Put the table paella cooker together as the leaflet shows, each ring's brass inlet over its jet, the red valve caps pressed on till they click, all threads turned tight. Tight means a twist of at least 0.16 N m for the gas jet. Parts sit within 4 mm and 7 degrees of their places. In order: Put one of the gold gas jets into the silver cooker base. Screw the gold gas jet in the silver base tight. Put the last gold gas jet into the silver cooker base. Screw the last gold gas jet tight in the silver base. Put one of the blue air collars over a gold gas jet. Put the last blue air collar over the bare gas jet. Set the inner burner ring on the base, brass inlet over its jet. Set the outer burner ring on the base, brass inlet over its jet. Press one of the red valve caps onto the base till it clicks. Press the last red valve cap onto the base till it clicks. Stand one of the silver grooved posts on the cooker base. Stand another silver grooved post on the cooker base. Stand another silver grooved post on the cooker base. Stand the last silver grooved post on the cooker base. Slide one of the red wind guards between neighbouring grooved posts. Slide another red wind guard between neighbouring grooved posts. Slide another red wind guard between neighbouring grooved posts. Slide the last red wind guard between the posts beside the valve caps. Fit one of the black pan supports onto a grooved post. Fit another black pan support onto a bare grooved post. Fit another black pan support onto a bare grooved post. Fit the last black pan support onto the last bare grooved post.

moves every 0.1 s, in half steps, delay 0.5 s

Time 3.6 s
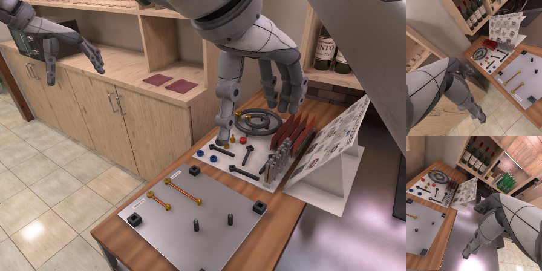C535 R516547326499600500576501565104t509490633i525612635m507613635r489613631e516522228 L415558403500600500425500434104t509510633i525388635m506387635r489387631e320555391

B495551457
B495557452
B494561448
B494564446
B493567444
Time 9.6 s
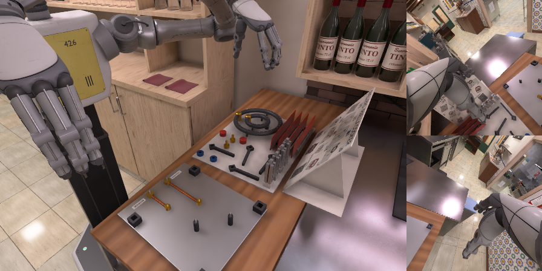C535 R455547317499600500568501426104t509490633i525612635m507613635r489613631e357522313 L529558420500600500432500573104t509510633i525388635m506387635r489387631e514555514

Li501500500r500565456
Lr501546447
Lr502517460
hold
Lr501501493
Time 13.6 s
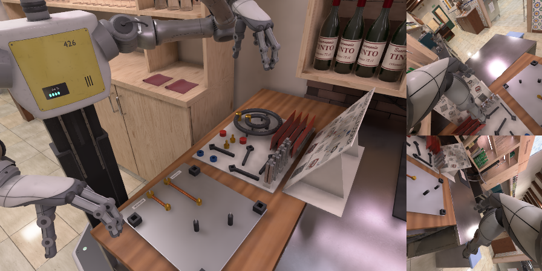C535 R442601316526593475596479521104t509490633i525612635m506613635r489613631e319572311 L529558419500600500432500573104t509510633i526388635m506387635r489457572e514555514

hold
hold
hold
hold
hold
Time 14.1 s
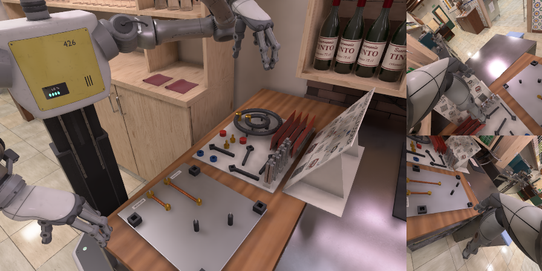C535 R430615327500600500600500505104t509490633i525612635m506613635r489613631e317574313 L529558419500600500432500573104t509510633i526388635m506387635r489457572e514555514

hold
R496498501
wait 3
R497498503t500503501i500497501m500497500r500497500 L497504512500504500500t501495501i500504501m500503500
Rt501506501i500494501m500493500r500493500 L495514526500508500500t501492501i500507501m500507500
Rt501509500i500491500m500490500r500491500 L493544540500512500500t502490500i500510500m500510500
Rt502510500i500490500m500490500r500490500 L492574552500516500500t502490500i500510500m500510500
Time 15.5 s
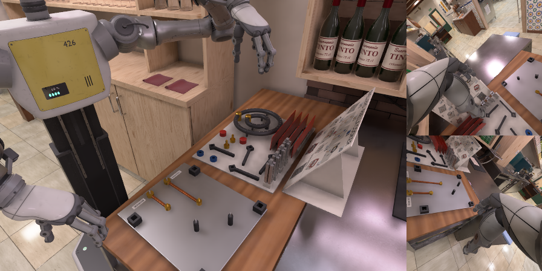C535 R429615327500600500600500505089t510498634i525603636m506604635r489605631e316573312 L528564425500600500437500577087t510500634i526398636m506396635r489457572e512557520

Rt502510500i500489500m500489500r500490500 L490612564502520501500t502491500i500510500m500511500
Rt501509500i500495500m500495500r500495500 L490612564502520501500t501491500m500510500
Rt500502500i500495500m500496500r500496500 L490610564500522500500t500498500i500506499m500505500
Rt500502500 L490612564500522500500t500498500i500504500m500504500
L492612564502520501500t500501500i500501500m501500500
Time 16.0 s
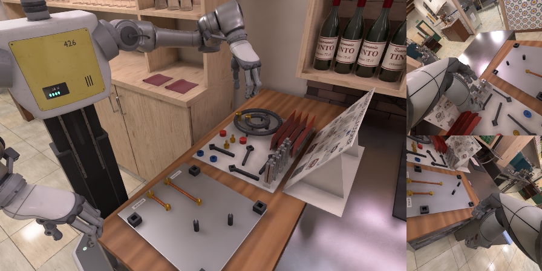C535 R429615327500600500600500505058t512513634i525588636m506587635r489587631e317573312 L527592441500600499452501588055t513485634i526414636m506413635r489457572e498575541

Rt501509499i500494499m500497499 L490612564502520501500t500494499i500503499m500503499r500500499
Rt500501500i500501500m500499500 L490610564501520498500t500499500i500501500m500501500r500500499e441532525
Ri500502500m500501500 L491602560501520498500e449528519
L491592554500518500500t500493499i499504500m500503499r500500499
Rm500501500 L494574542502514501500t500500501i499500500m500499500r500500501
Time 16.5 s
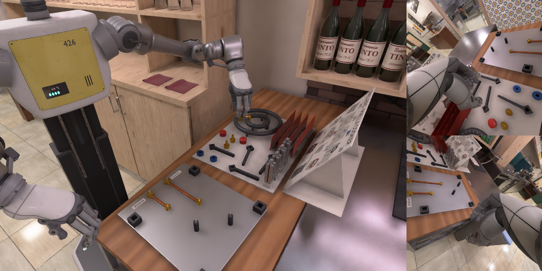C535 R429615327500600500600500505040t514522634i525578636m506578635r489578631e317573312 L525621457500600499470501595036t514476634i526424636m506425635r489457572e478591554

L496556530502510499500t500500501i500499500m500499500r500500501
L496536515
L496520507500502500500
L497508503
L498504501
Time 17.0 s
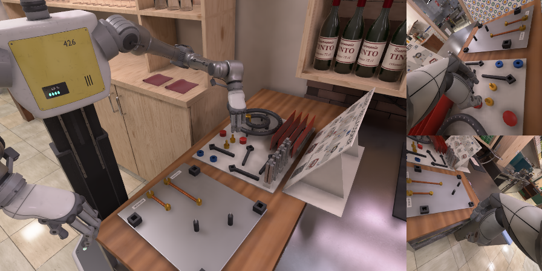C535 R429615327500600500600500505038t514524634i525578635m506578635r489578631e317573312 L523647472500600499486501599028t515471634i525428635m507427635r489457570e464599561

hold
hold
hold
hold
hold
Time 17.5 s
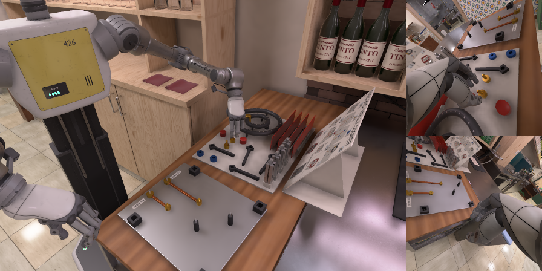C535 R429615327500600500600500505038t514524634i525578635m506578635r489578631e317573312 L523655475500600500490500599032t515473635i525425635m507425635r489457571e461600562

L496496501
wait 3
L498512499
L496528499
L496534501
L498530501
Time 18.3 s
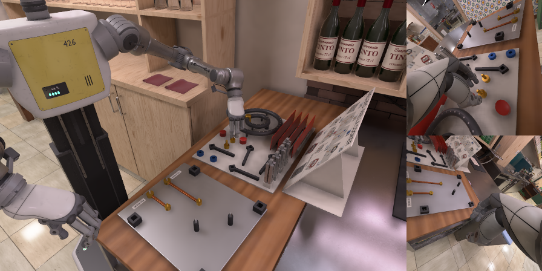C535 R429615327500600500600500505038t514524634i525578635m506578635r489578631e317573312 L522655475500600500490500599032t515473635i525425635m507425635r489457571e461600562

L498522501
L498514501
L498508501
L498504499
hold
hold
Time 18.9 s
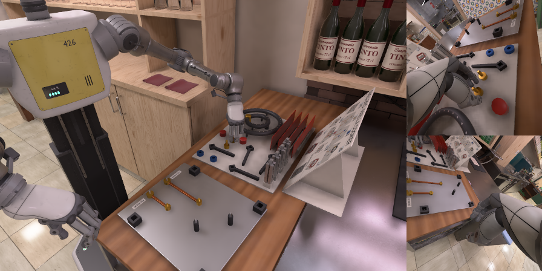C535 R429615327500600500600500505038t514524634i525578635m506578635r489578631e317573312 L522661475499600500490500599032t515473635i525425635m507425635r489457571e460603560

hold
Lt501495500i500504500m500503501
Lt501493500i500505500m500504501
Li500505500m500505500
Lt501494500i500505500m500506500
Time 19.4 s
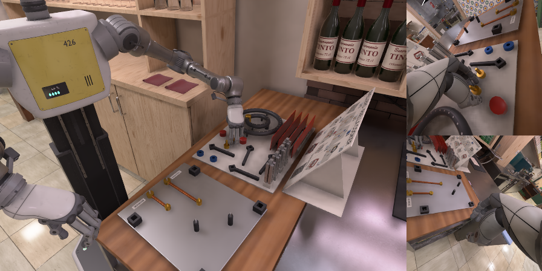C535 R429615327500600500600500505038t514524634i525578635m506578635r489578631e317573312 L522664475500600500490500599032t515473635i525425635m507425635r489457571e460604560

Lt500500499i500505500m500506500
Li500506500m500501500
Lt501494498i500502499m500502498
Lt502487497i499501499m500503498r500500497
Lt502487498
Lt501490498i499504499r500500497
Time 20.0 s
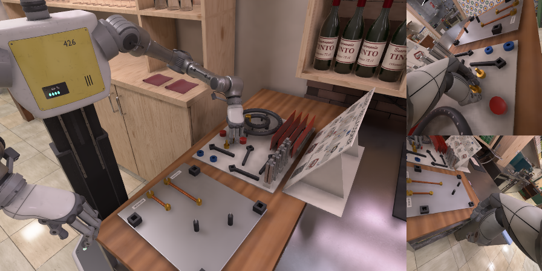C535 R429615327500600500600500505038t514524634i525578635m506578635r489578631e317573312 L522664475500600500490500599020t516467635i526432636m507431636r489457571e460604560

Lt501492498r500500497
Lt501492498m500505498r500500497
Lt501491498i499505498r500500497
Lt501491498r500499497
Lt501490497r500499497
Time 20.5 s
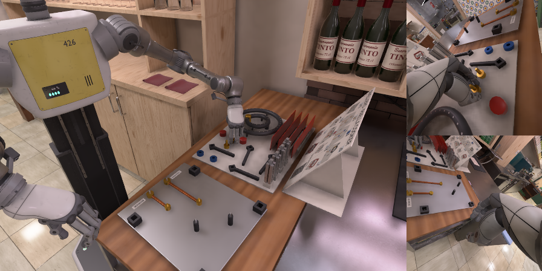C535 R429615327500600500600500505038t514524634i525578635m506578635r489578631e317573312 L522664475500600500490500599018t516465634i525432636m507431636r489457569e460604560

L498486501t501490497r500499497
L496466499t501490497
L490446483500498500500t501490497i499506499m500505498r500499498
L479434457500496500500t501489497e517498492
L469442427500494500500t501488497m500506498r500499499
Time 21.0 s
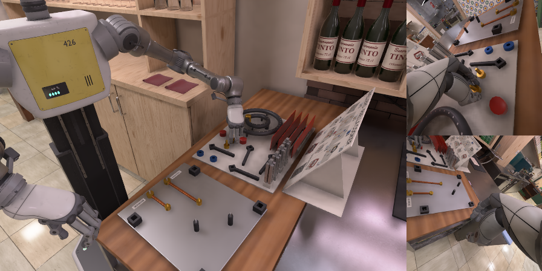C535 R429615327500600500600500505038t514524634i525578635m506578635r489578631e317573312 L522664475500600500490500599018t516466635i525432635m507432635r489456564e460604560

L458464399500492500500t501488497r500499499
L452486382500490500500t501488497
L450496378498490499500t501488497i499506498e521572419
L449500379498490499500t501488497e516578407
L448502381498490499500t501488497e514576398
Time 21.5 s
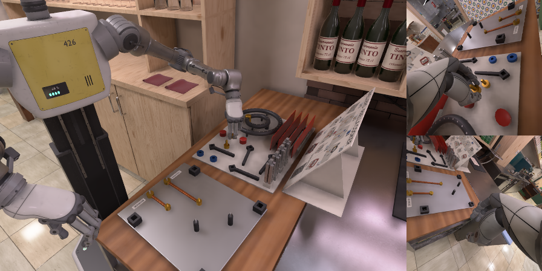C535 R429615327500600500600500505038t514524634i525578635m506578635r489578631e317573312 L520653469500600500488500599018t516466634i525432636m507432635r489455561e461602560

L448502381498490499500t501488497e512570391
L449502379498490499500t501488496
L450502378500490500500t501488496
L449504379501490498500t501488496
L450502384499490498500t500488497
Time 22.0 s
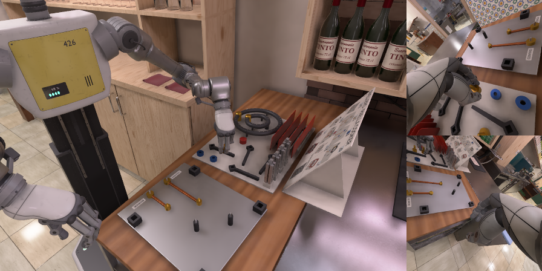C535 R429615327500600500600500505038t514524634i525578635m506578635r489578631e317573312 L509651439500600500479500598017t516466635i525432636m507432635r489454560e467616544

L453502393498490499500t500488497
L461504410498492499500t500488497
L470506431498494499500t500488497
L479506457498496499500t500488497
L488508478t500488497
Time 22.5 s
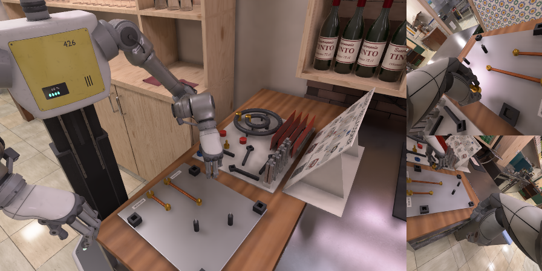C535 R429615327500600500600500505038t514524634i525578635m506578635r489578631e317573312 L496652408500600501470499595017t516465634i525432635m507432635r489454560e470632514

L496508493t500488496
L498506499t500488496
L499504502t500488496
Lt500488497
Lt500488497
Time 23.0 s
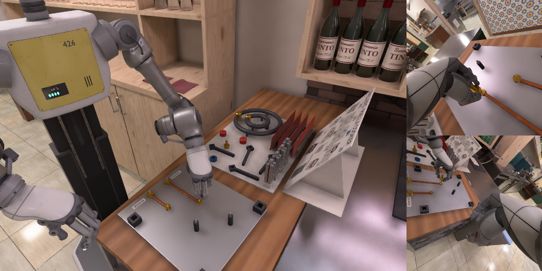C535 R429615327500600500600500505038t514524634i525578635m506578635r489578631e317573312 L488654389500600500464500593017t516466635i525432635m507432635r489454560e467638493

Lt500488497
Lt500488497
Lt500488497
Lt500488497
Lt500488497
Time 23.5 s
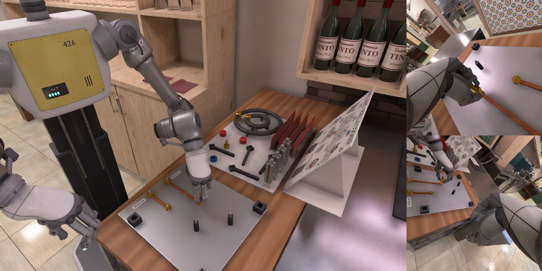C535 R429615327500600500600500505038t514524634i525578635m506578635r489578631e317573312 L488656388500600500465500594017t516466634i525432635m507432635r489454560e466638492

Lt500488496
Lt500488496
Lt500488496
L501500502t500488497
Lt500488497
Lt500488497
L499498504t500488497i500506498
Lt500488497
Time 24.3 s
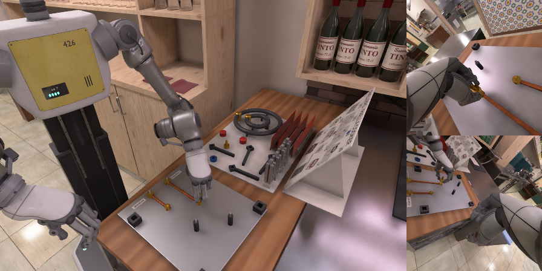C535 R429615327500600500600500505038t514524634i525578635m506578635r489578631e317573312 L488656388500600500465500594017t516465634i525432635m507432635r489454560e466638492

Lt500488497
Lt500488497e526486505
Lt500488497e552468515
Lt500488497e569454520
Lt500488497e569450520
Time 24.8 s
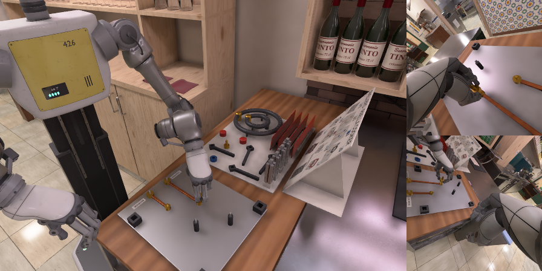C535 R429615327500600500600500505038t514524634i525578635m506578635r489578631e317573312 L488656388500600500465500594017t516466635i526432635m507432635r489454560e466638492

Lt500488497e549464512
Lt500488496
Lt500488496
Lt500488497
Lt500488497
